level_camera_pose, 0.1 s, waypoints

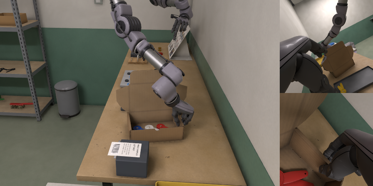R 185 590 889, 0 100 0, 93 0 37, 4, tips 15 35 124, 21 56 125, 5 52 125, -12 43 55, -28 40 51. L 206 317 1413, -32 82 -48, 15 54 83, 96, tips 15 12 123, 26 -105 124, 5 -106 125, -11 -40 66, -27 -38 60. Base. Camera 1468, 0 44 90, 100 0 0
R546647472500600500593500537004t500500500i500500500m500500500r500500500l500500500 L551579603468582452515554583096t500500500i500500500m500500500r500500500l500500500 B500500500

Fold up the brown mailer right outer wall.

R545647480500600500581500558000t501520493i499488495m500492496r500499501 Lr500500501
